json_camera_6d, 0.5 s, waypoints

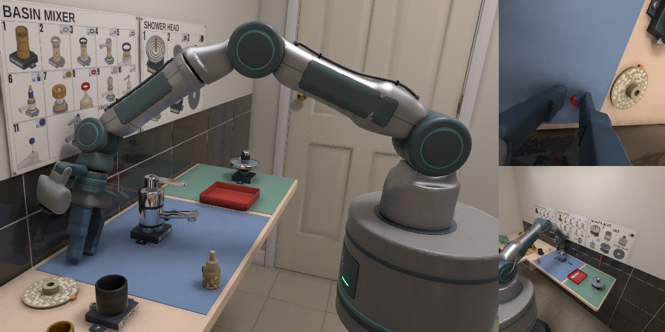R -362 183 856, -17 98 -5, -25 -10 -96, 25. Base. Camera 472, 7 -95 -30
{"arm": {"position": [-0.362, 0.183, 0.856], "rotation": [0.952, 0.155, -0.263, -0.250, -0.096, -0.963], "gripper": 0.025}, "base": [0.000, 0.000, 0.000]}

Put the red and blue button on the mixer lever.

{"arm": {"position": [-0.362, 0.185, 0.857], "rotation": [0.952, 0.156, -0.263, -0.250, -0.096, -0.963], "gripper": 0.015}, "base": [0.000, 0.000, 0.000]}
